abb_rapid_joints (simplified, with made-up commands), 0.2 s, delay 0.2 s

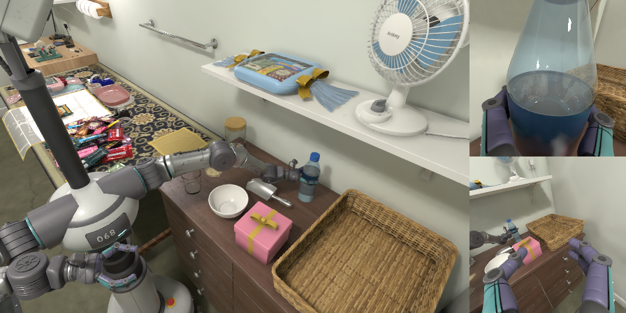R joints 142 50 59 129 24 9 19, 323 -3 314, 52 85 -14, 84 -53 -14, 48, tips 0 -30 96, 8 29 97, -8 29 97. L joints 113 62 -18 51 149 -44 -70, 341 682 121, 74 67 -1, 67 -74 0, 57, tips 0 36 96, 8 -32 97, -8 -32 97. Torso joints 227. Camera 665 -44 807, -56 54 -63, 69 72 0
T_ROB_R: MoveAbsJ [142.4,49.6,59.4,129.0,23.8,9.0,18.5], v10, fine, tool0;
T_ROB_R: g_MoveTo 47.8;
T_ROB_R: Set_thumb [0.0,-29.8,95.7];
T_ROB_R: Set_index [7.6,29.3,96.7];
T_ROB_R: Set_middle [-7.6,29.3,96.7];
T_ROB_L: MoveAbsJ [113.3,61.5,-17.8,51.4,148.9,-43.5,-70.0], v10, fine, tool0;
T_ROB_L: g_MoveTo 57.0;
T_ROB_L: Set_thumb [0.0,35.9,96.3];
T_ROB_L: Set_index [7.6,-32.3,96.9];
T_ROB_L: Set_middle [-7.6,-32.3,96.9];
Set_torso [227.4];

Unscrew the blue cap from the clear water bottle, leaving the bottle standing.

T_ROB_R: MoveAbsJ [142.4,49.6,59.4,129.1,23.7,9.0,18.5], v10, fine, tool0;
T_ROB_R: g_MoveTo 47.7;
T_ROB_R: Set_thumb [0.0,-30.4,95.6];
T_ROB_R: Set_index [7.6,29.4,96.0];
T_ROB_R: Set_middle [-7.6,29.4,96.0];
T_ROB_L: MoveAbsJ [113.4,61.5,-17.9,51.5,148.9,-43.6,-70.0], v10, fine, tool0;
T_ROB_L: g_MoveTo 53.2;
T_ROB_L: Set_thumb [0.0,35.6,95.2];
T_ROB_L: Set_index [7.6,-29.9,95.9];
T_ROB_L: Set_middle [-7.6,-29.9,95.9];
